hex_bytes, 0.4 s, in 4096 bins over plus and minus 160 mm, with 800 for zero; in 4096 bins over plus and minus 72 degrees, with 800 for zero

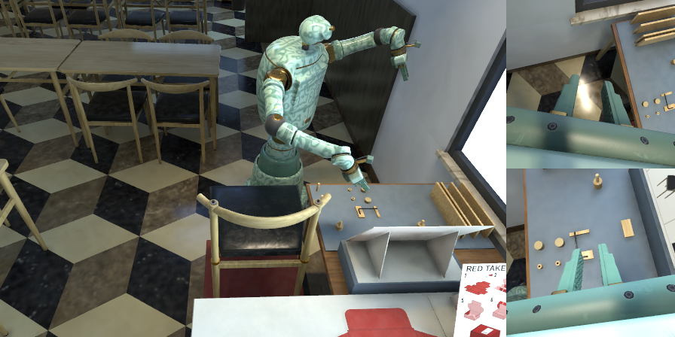R 519 995 1094, 66 75 4, 7 -2 -100, 23. L 795 751 1639, 46 86 -20, -39 -1 -92, 32. Base. Camera 1976, 3 65 76, 100 -5 0

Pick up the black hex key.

74A5CFC587F58E7809CB3800800800800800800B51800800800
